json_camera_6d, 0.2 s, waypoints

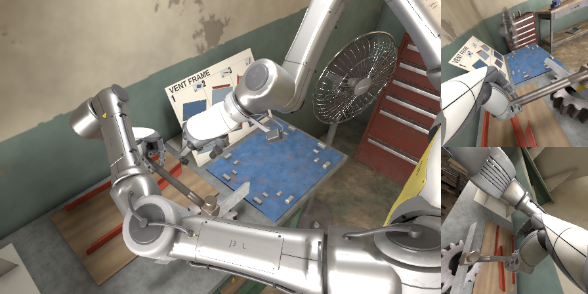R -46 24 719, -18 53 83, -94 16 -30, 31, tips 13 18 134, 16 84 136, 6 47 79, -11 43 71. L -182 53 909, 19 83 53, -66 51 -56, 6, tips 16 -35 134, 17 -65 135, 7 -48 67, -11 -47 60. Base. Camera 834, 0 -73 -68
{"right": {"position": [-0.046, 0.024, 0.719], "rotation": [0.296, 0.833, -0.468, -0.939, 0.163, -0.302], "gripper": 0.031, "thumb": [0.013, 0.018, 0.134], "index": [0.016, 0.084, 0.136], "middle": [0.006, 0.047, 0.079], "ring": [-0.011, 0.043, 0.071]}, "left": {"position": [-0.182, 0.053, 0.909], "rotation": [0.729, 0.245, -0.639, -0.658, 0.508, -0.556], "gripper": 0.006, "thumb": [0.016, -0.035, 0.134], "index": [0.017, -0.065, 0.135], "middle": [0.007, -0.048, 0.067], "ring": [-0.011, -0.047, 0.060]}, "base": [0.000, 0.000, 0.000]}

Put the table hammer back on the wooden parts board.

{"right": {"position": [-0.029, 0.058, 0.726], "rotation": [-0.051, 0.800, -0.598, -0.995, -0.091, -0.037], "gripper": 0.031, "thumb": [0.014, 0.018, 0.134], "index": [0.016, 0.084, 0.136], "middle": [0.006, 0.047, 0.080], "ring": [-0.011, 0.044, 0.070]}, "left": {"position": [-0.183, 0.053, 0.908], "rotation": [0.729, 0.245, -0.640, -0.659, 0.507, -0.556], "gripper": 0.000, "thumb": [0.019, -0.074, 0.115], "index": [0.024, -0.026, 0.114], "middle": [0.007, -0.048, 0.067], "ring": [-0.011, -0.047, 0.060]}, "base": [0.000, 0.000, 0.000]}
